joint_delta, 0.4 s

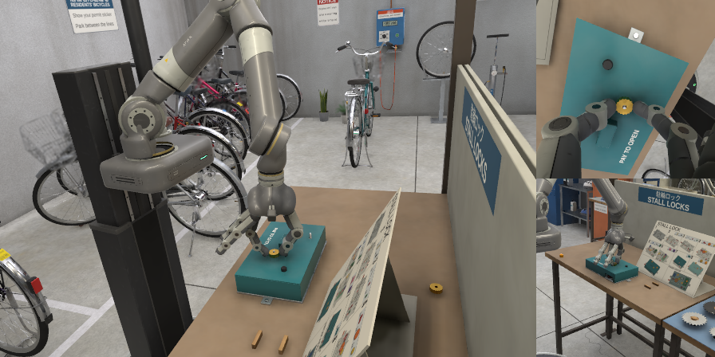R joints -39 44 -52 127 42 46 91, 457 -55 80, -6 -3 -100, -91 -42 7, 23, tips 0 -26 176, 30 125 157, 0 20 179, -30 125 157. Torso joints 852. Base. Camera 874 -759 599, -47 80 -38, 88 47 -10

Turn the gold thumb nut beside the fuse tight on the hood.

R501502501498500501501477t500527489i500489509m500464481r500490509 B500500500
